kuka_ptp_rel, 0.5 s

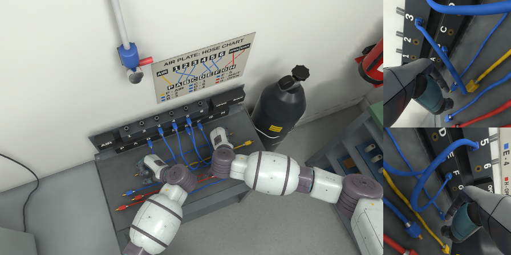R joints 56 32 -71 90 0 -85 46, 734 -204 801, 6 -59 -80, 100 4 4, 7, tips 21 39 153, 23 78 155, 8 55 93. L joints 48 25 -59 89 -9 -92 43, 717 186 801, -2 60 -80, -99 -10 -5, 7, tips 21 -38 153, 24 -77 155, 8 -54 93. Torso joints 547. Base. Camera 347 153 2059, 36 -17 -92, -37 -93 2

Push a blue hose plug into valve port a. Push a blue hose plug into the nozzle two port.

R: PTP_REL {A1 1.24, A2 -1.82, A3 0.77, A4 -4.38, A5 0.52, A6 2.31, A7 -1.43}
R: GRIP(7.5)
L: PTP_REL {A1 1.60, A2 -2.16, A3 0.31, A4 -4.04, A5 0.07, A6 1.58, A7 -0.72}
